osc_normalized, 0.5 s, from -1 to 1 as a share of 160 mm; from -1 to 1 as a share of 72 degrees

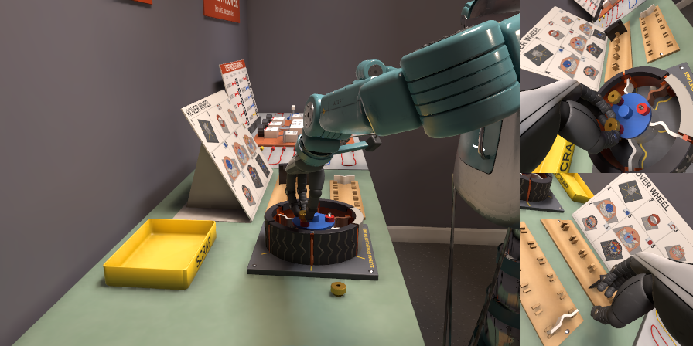R 381 -374 108, 0 0 -100, 94 34 0, 24, tips 15 27 124, 24 66 125, 6 66 125. L 449 79 78, 0 0 -100, -52 86 0, 16, tips 15 -31 123, 24 -63 125, 7 -63 124. Base. Camera 421 888 387, 13 -95 -27, -99 -13 -2

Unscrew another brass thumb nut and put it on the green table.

[0.000, 0.000, 0.000, 0.000, 0.000, 0.000, 0.50, 0.000, 0.000, 0.000, 0.000, 0.000, 0.000, 0.000, 0.000, 0.000, -0.001, 0.001, 0.001, -0.003, -0.002, 0.746, 0.96, 0.000, 0.000, 0.000, 0.000, 0.000, 0.000, 0.000, 0.000, 0.000, 0.000, 0.000, 0.000]
